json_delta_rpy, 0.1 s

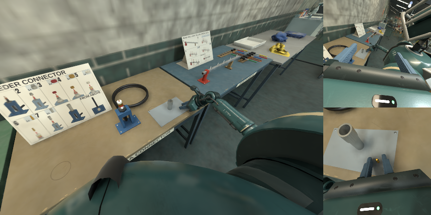R 526 -334 21, 57 42 -71, 60 -80 0, 28. L 168 252 498, 45 -89 -7, -89 -45 9, 110. Base. Head -21 47. Camera 104 -28 537, 64 -24 -73, -35 -94 0

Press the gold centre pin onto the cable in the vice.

{"right": {"grip": 0.00}}
